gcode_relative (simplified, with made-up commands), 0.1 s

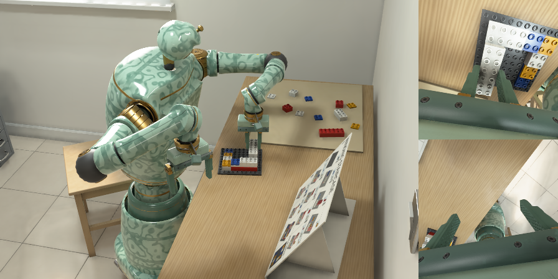R 404 -411 234, 1 0 -100, -55 -83 -1, 110. L 423 49 67, 0 -1 -100, -95 -32 0, 31. Base. Camera 971 -1417 1144, -37 74 -56, 91 42 -5

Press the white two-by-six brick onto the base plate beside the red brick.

T2 G91 G1 X0.2 Y-0.6 Z-5.9 A0.0 B0.0 C0.0 S19.7
